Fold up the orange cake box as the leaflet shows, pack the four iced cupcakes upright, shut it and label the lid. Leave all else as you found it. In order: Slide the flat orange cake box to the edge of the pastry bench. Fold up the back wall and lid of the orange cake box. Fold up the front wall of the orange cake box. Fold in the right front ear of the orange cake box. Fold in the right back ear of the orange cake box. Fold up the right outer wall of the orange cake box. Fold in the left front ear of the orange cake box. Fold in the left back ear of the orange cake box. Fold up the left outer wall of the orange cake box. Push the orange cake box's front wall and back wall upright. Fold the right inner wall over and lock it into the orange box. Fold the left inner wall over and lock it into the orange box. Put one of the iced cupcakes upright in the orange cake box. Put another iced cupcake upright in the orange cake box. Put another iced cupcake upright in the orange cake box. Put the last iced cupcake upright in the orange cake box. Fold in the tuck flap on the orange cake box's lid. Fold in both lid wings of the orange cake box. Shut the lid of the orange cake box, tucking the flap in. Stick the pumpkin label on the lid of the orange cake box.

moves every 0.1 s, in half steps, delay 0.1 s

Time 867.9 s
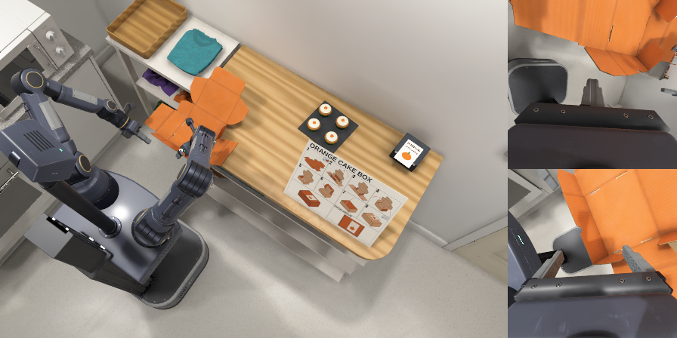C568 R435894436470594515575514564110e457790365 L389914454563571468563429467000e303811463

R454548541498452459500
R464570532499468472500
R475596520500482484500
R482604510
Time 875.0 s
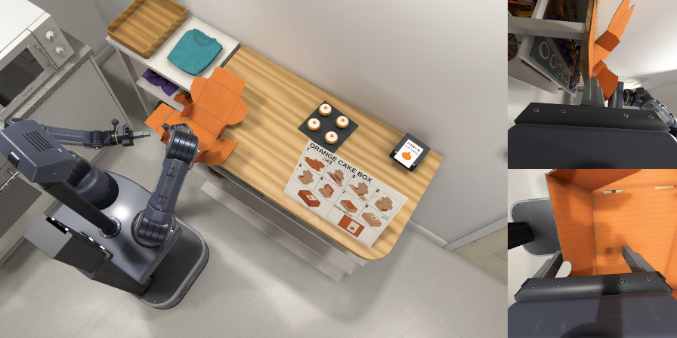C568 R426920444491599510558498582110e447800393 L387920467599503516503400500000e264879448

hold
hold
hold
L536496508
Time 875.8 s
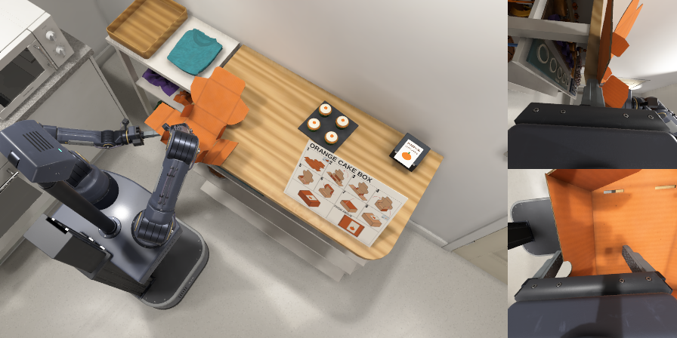C568 R426920444491599510558498582109e447800393 L398919470599510512510401501000e270877456

L533438474497528545500
L540454467499530544500e612288575
L548468463502528541500
L540478470504522531500
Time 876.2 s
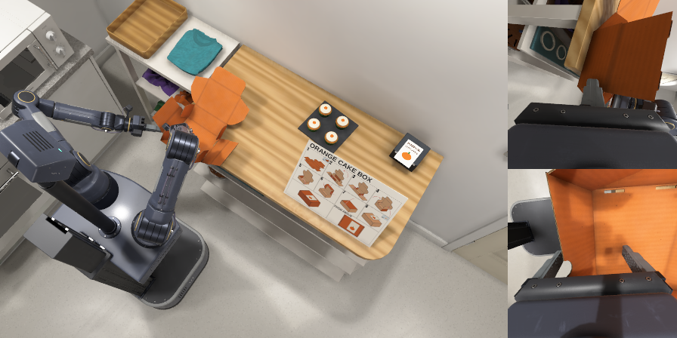C568 R426920444491599509558498582109e447800393 L405908465591541494541409497000e290837470

hold
L491504505499496493500
L465516521497482473500
L444522528498474462500
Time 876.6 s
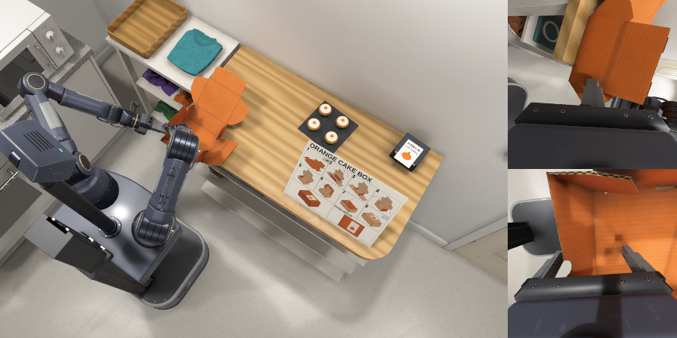C568 R426920444490599510557498582109e447800393 L408907464588546490546411495000e289838470

L423514501499476466500
R499508496496500504484 L414498472497484479540
R503508497 L425466473476490497540
R504508502496500504476 L449438494453494510540e532310479
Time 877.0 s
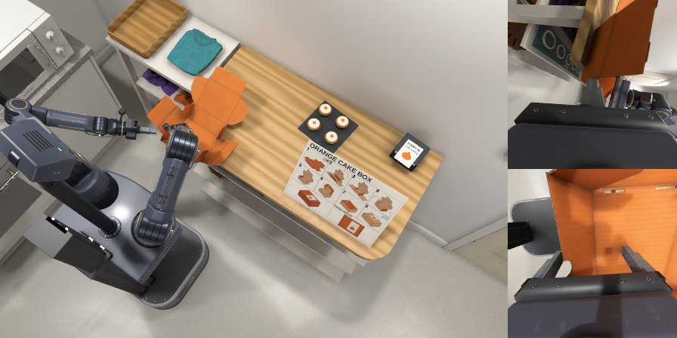C568 R426920444491599509558498582109e448800393 L392909463596527503527404503000e268848455

R504508502 L475424517438496518540e586282491
R503508497496500504488 L487426528432496520540e610306483
R503508497 L509440543432496520540e609368494
R504508499496500504491 L528456558431494518540
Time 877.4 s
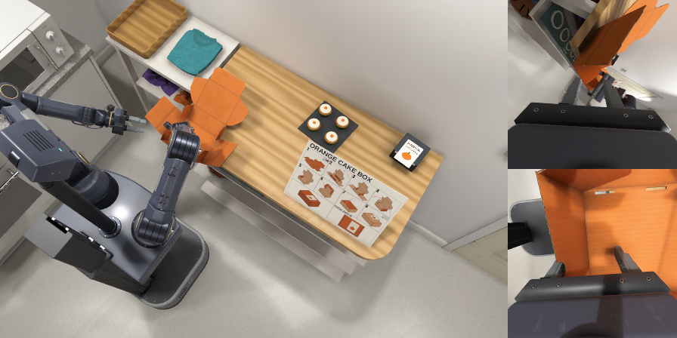C568 R428920446490599510558498582078e448801393 L386894467592538492538418544056e287811453

R504508502 L545468572430494517540
R503510500496500504491 L552478577431494518500
R505510503497500503500 L555482580429494520500
R504510502497500503492 L557484583431494518500
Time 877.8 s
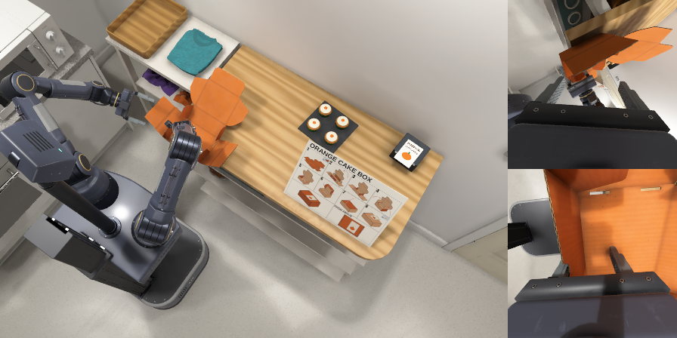C568 R429920447490599509557498582060e449802394 L395888482587542475544454577103e305809462

R505510503 L563492589447494515500
R504510502 L572498599464496511500
R507510505 L579502604474496507500
R508510506 L581506607478496506500
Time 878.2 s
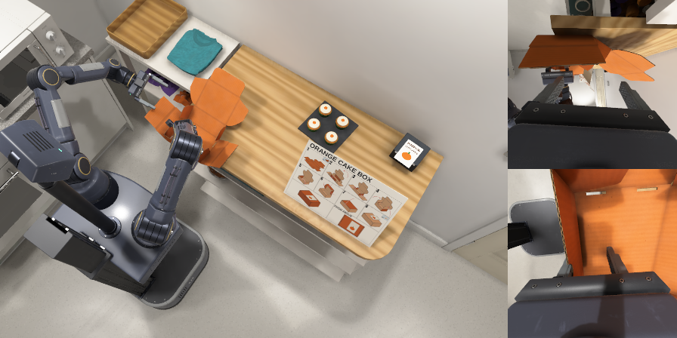C568 R430920449490599509557498582051e450802394 L408887501584540462545488588103e321821475

R507510505 L578518597486496505500
L574530587489496502500
L564538569493496501500
L551542548
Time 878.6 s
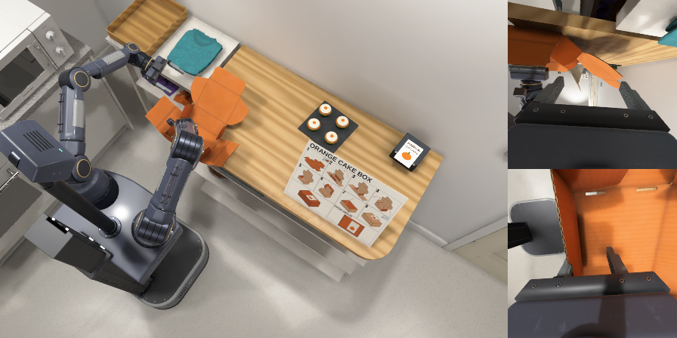C568 R430920450490599509557499582051e450803394 L424892520583538459545500589103e340842482

L535532528
L516516512
hold
hold
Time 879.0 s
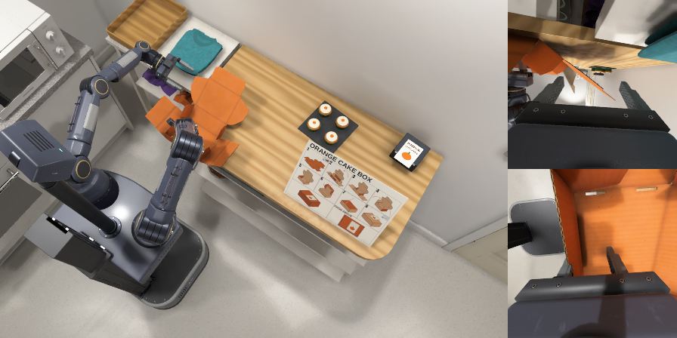C568 R430920450489599509557499582051e450803394 L430898525583538459544500590103e346850483

hold
hold
L528500478
L556500458
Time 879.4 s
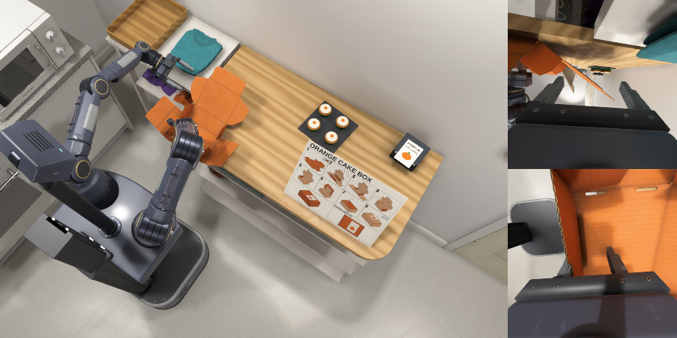C568 R430920450490599509557499582051e450803394 L431898524583538460543500590103e346849483

L574498445
R503510500 L568496447
R511510509 L557486452
R517510519 L538476458
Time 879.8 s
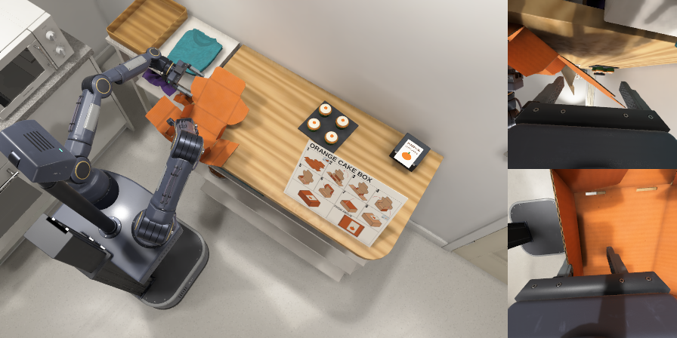C568 R431920450489599509557499582051e450803394 L445897513583538460544500590103e351844481

R521510524 L508474461501500499500
R521510527 L483480456507502499500
R522510528 L469490453511506498500
R524510530 L465498451511508498500
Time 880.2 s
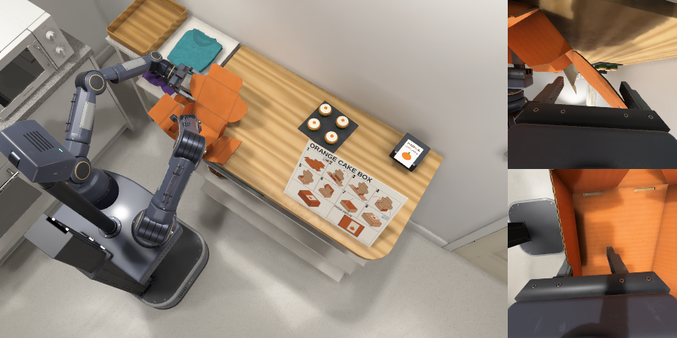C568 R435920456489599509557499582052e452806396 L444893505583539460545495589104e345834479

R522510528 L466498455513506497500
R521510527 L467496457513506497500
R521510527 L469498456511506498500
R521510524 L467506457509504498500
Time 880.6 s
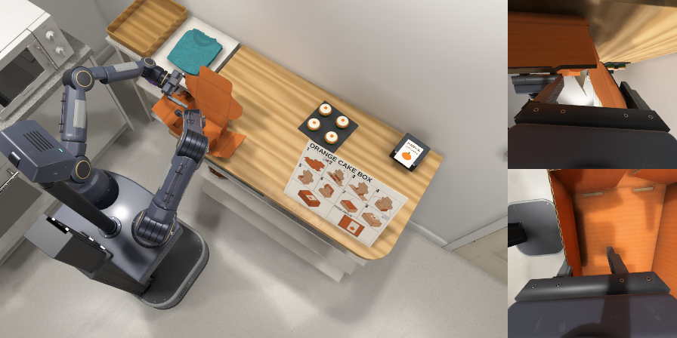C568 R439920461489599509557499582052e454809398 L437892496583540461548486587104e337827478

R515510514 L473520460504502499500
L476530467
L488524481
hold
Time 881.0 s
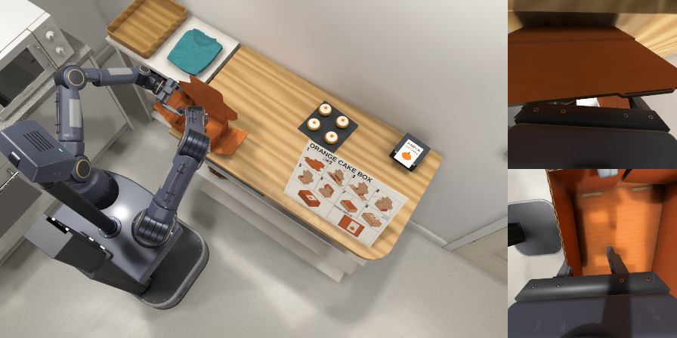C568 R440920463489599509557499582052e455811399 L432897490583540461549484586104e332826478

hold
hold
L499506496
R503502500499502501511 L495512494500498500500
R506458498 L492516491500496500500
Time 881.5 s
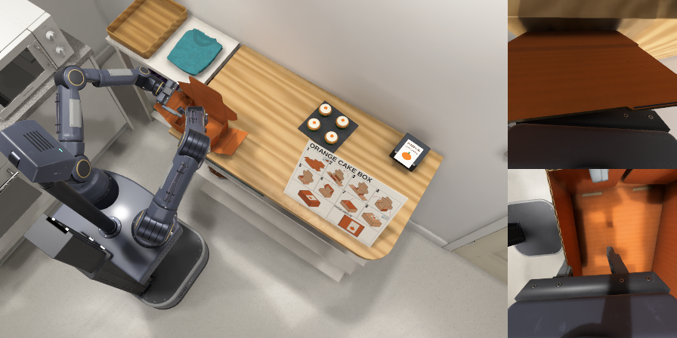C568 R440920463489599509558499582052e454811399 L432899490583541461548484586104e332827478

R507408496 L493514493500496500500
R510372496 L495510494
R517376495500502503460 L496508493
R553410488504520510460
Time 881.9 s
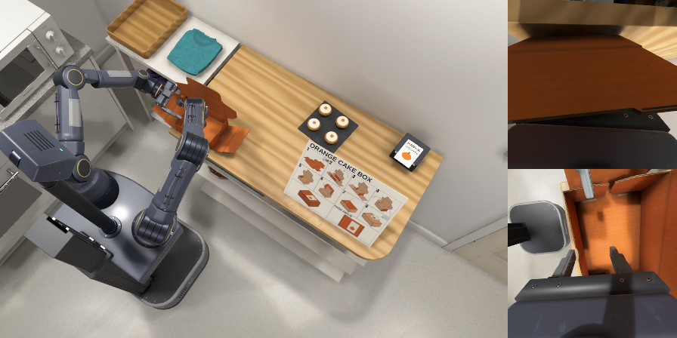C568 R443899463489599508558500581063e454801390 L431900489584540462547485587103e331827478

R589448477509540519460
R608472468510550523460
R613474467513552523460
R610476467513552523468
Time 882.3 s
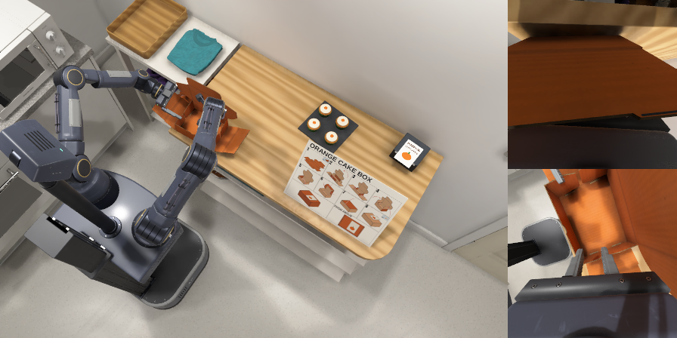C568 R463890458479596521580505559023e463799376 L431900489583540462547486587103e331827478

R605480468513552523500
R600492468513554526500
R593508466513558526500
R589520464514560528500
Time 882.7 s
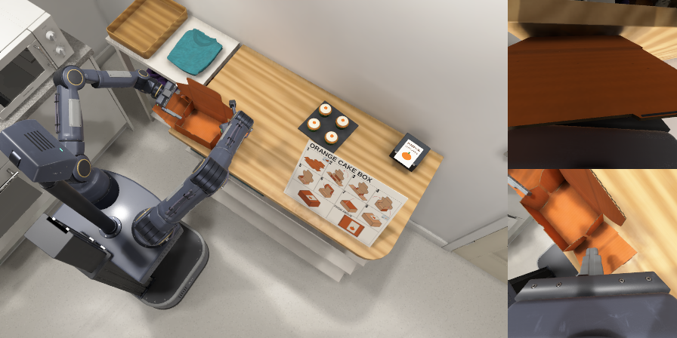C568 R483888452473589538595517526000e471801365 L431900489583540462547486587103e331827478

R583528464514562528500
R573532468514560528500
R564538476514560528500
R536560498511550522500
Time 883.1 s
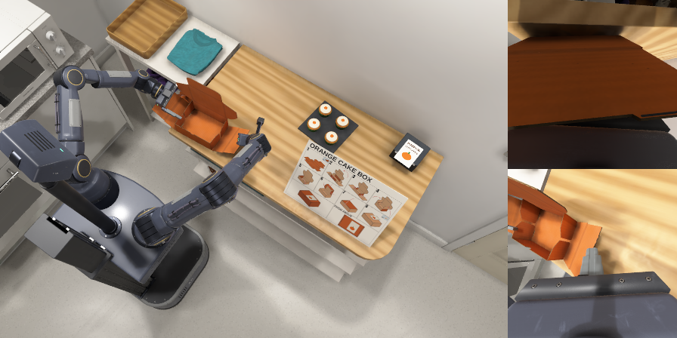C568 R499895446478579557592536487000e478805356 L431900489583540462547486587103e331827478

R500574521508536515500
R465540536502522506500
R447486539499512499500
R438450539496506493500
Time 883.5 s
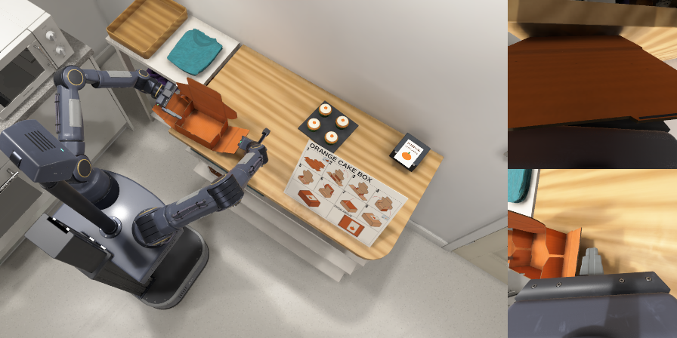C568 R495903452484576563586542471000e479808359 L431900489583540462547486587103e331827478

R440446537495506491500
R438448539494506490500
R435456541494506490500
R434466543494506490500
